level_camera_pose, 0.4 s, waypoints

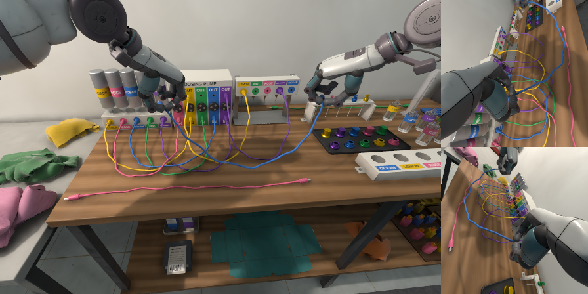R 287 258 526, -2 97 24, -90 -12 42, 0, tips 24 48 133, 27 69 135, 9 54 89. L -153 258 489, -21 97 11, -76 -9 -64, 0, tips 25 -48 134, 28 -68 136, 8 -54 89. Base. Head -5 38. Camera 1248, 0 62 79, 100 0 0
R572564382498597524410488542000t500500500i500500500m500500500 L462564372479597511424491436000t500500500i500500500m500500500 B500500500 E500500

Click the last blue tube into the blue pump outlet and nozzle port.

R570567406479595525403478504000t501504498i501496499 L491569399500597524404506474000t501495498i500504499m500500499
